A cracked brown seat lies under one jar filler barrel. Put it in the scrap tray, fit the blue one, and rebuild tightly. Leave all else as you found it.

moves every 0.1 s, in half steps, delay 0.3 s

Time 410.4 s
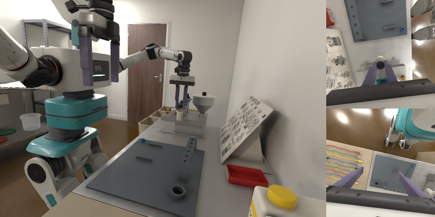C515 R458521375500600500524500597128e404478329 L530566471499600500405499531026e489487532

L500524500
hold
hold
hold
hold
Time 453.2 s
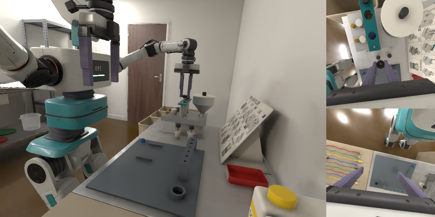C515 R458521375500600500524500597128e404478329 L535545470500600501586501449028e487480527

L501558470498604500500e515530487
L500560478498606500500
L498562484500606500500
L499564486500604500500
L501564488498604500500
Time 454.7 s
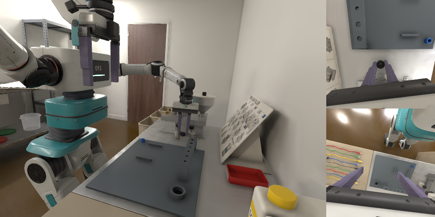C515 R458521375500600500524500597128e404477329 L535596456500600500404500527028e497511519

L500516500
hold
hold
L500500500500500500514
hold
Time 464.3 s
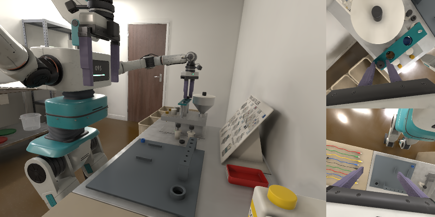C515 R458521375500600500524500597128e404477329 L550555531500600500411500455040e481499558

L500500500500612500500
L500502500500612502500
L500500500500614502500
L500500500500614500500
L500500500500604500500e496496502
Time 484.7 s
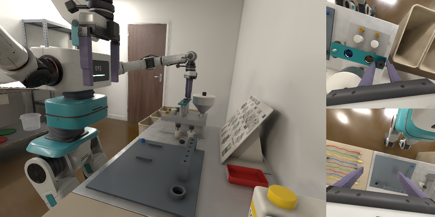C515 R458521375500600500524500597128e404478329 L550554531500600500488500599039e481501558

L500500500500492500500e500492498
L500500500500482500500
L500498500500444500500
L500498500500404500500
L500498500500388500500
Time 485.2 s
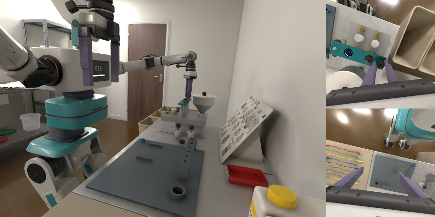C515 R458521375500600500524500597128e404478329 L550554532500600500481500598028e481500558

L500498500500386500500
L500498500500386500500
L500496500500384500500e500490498
L500496500500384500500
L500496500500386500500
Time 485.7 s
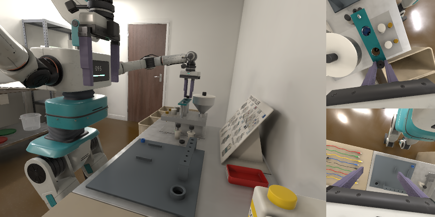C515 R458521375500600500524500597128e404478329 L550554531500600500407500536028e481500557

L500496500500386500500
L500496500500384500500
L500496500500384500500
L500496500500386500500e498488498
L500494500500386500500
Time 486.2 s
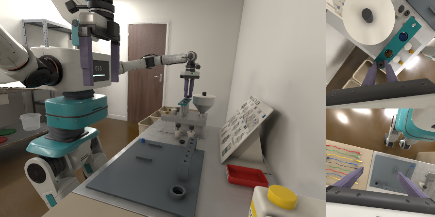C515 R458521375500600500524500597128e404477329 L550554531500600500426499433028e481499557

L500494500500384500500
L500494500502384500500
L500494500502386500500
L500494500502386500500
L500494500502384500500
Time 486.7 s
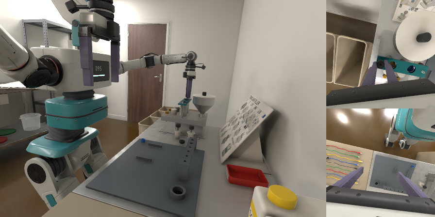C515 R458521375500600500524500597128e404478329 L550554532500600499527499404028e480497557

L500492500502384500500e498488496
L500492500502386500500e498486496
L500492500502386500500e498490496
L500492500500384500500e500492496
L500492500500384500500e500492496
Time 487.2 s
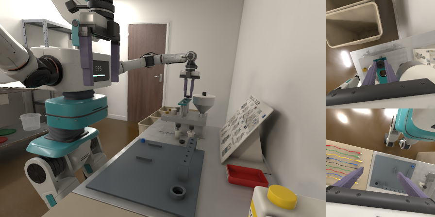C515 R458521375500600500524500597128e404477329 L550554532500600500598500480028e480496557

L498496500502394500500
L498502500502434500500
L500502500
hold
hold
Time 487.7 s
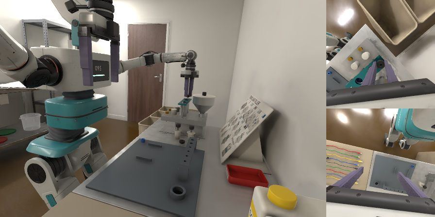C515 R458521375500600500524500597128e404478329 L550553531501600501574499567028e480494557

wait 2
L500482500
L496464496
L486462479500508500500
L474474461500522502500
L461484442500552502500
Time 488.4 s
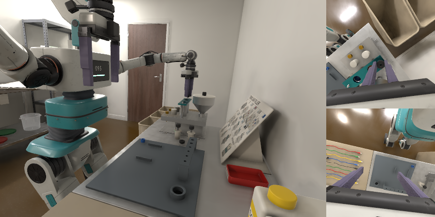C515 R458521375500600500524500597128e404478329 L550550531501600500573499568028e480493556

L452490429500584502500
L451494427498600500500
L452496431498606502500e496494502
L452498433500608502500
L454500431500608502500
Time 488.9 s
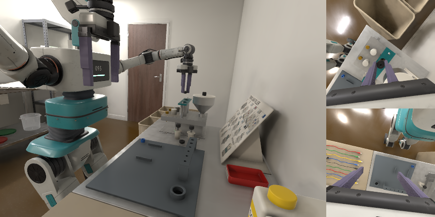C515 R458521375500600500524500597128e404478329 L540544517501600501597499525028e478491557

L454506431500608502500
L456512434498608502500
L458524438498608502500
L459536442498608502500e513510487
L465548446500608500500e513514487
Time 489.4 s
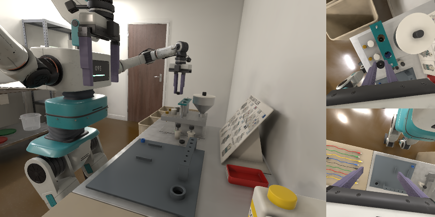C515 R458521375500600500524500597128e404478329 L527545499500600501571500429028e480491555

L468558453500608500500e515522487
L474566461498608502500e515528491
L479570468498608502500
L482574474498608500500
L486576479498608500500
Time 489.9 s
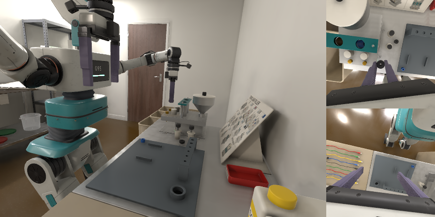C515 R458521375500600500524500597128e404478329 L517558484500600500475501403028e484496551

L489578485500608500500
L491580489500608500500e509530493
L493586491500602500500
L497590494500592500500
L498580498500562500500
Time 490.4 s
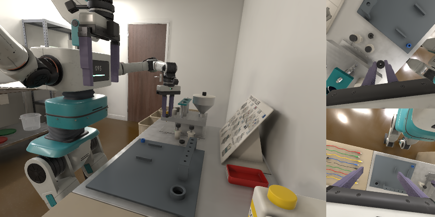C515 R458521375500600500524500597128e404478329 L513579478500600500404500473028e488506548

L498564500498528500500
L498548500498510500500
L500534500
L502516500
L500504500
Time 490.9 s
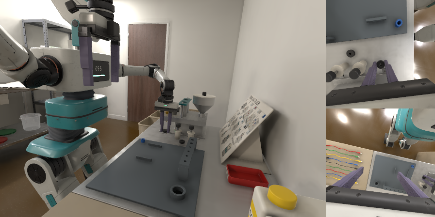C515 R458521375500600500524500597128e404478329 L512600477499600500405499531028e490516546

hold
hold
L500500500500500500534
hold
hold
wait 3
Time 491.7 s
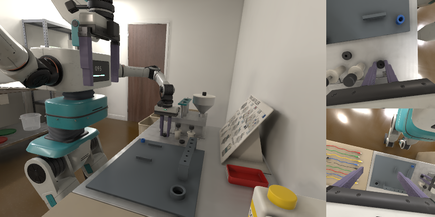C515 R458521375500600500524500597128e404478329 L512603477500600500405500532028e490517546

L500496500
L500478500
L500458500
L500438500
L502422502e496458504
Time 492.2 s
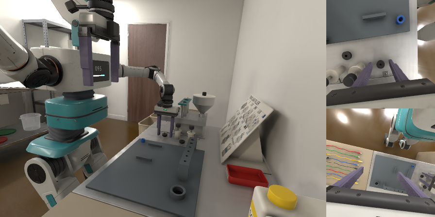C515 R458521375500600500524500597128e404478329 L512602477500600500405500532062e489516546

L504398502e493452505
L504380504e491452505
L505374509e490450503
L511374515e488450503
L520378526e488456503
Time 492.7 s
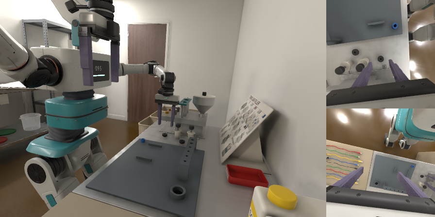C515 R458521375500600500524500597128e404477329 L512580477500600500405500532062e488505549

L530388539e485458505
L546424561e485478515
L563462582e486500523
L573490597502498500500e485512527
L577504602e488510521
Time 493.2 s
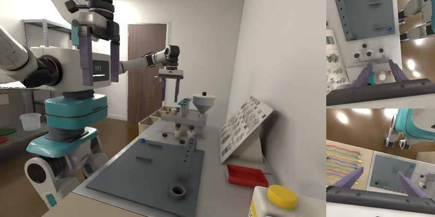C515 R458521375500600500524500597128e404477329 L518547485500600499405500532062e483494551

L579514604
L577522600
L562538584
L546548561
L525548533
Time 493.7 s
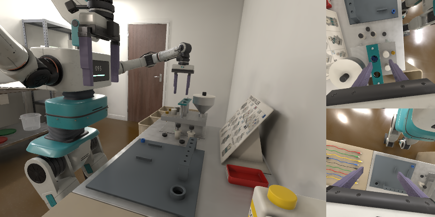C515 R458521375500600500524500597128e404478329 L538546511499600499405499531062e481498556

L509540511
L502524500
hold
hold
hold
